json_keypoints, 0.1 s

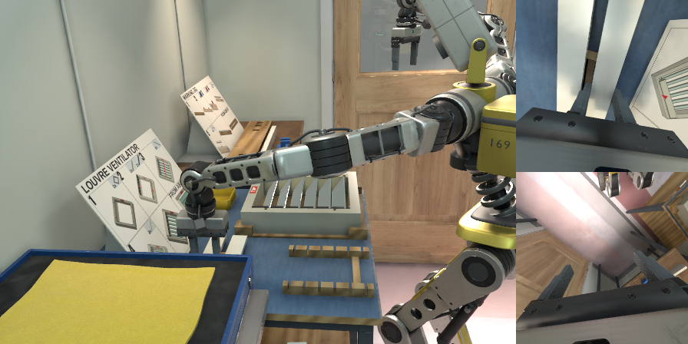R 381 -269 346, 0 0 -100, 0 100 0, 110. L 360 657 27, 0 1 -100, 80 60 0, 38. Base. Camera -426 1225 609, 67 -65 -36, -71 -70 -6
{"right": {"points": [380.7, -269.4, 466.3, 380.7, -334.4, 346.2, 380.7, -204.4, 346.3]}, "left": {"points": [360.5, 656.6, 146.9, 383.8, 674.6, 27.0, 337.2, 640.1, 26.8]}, "base": [0.0, 0.0, 0.000]}

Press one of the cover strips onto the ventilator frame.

{"left": {"points": [360.4, 656.7, 146.9, 379.8, 671.8, 27.0, 341.0, 643.2, 26.8]}}
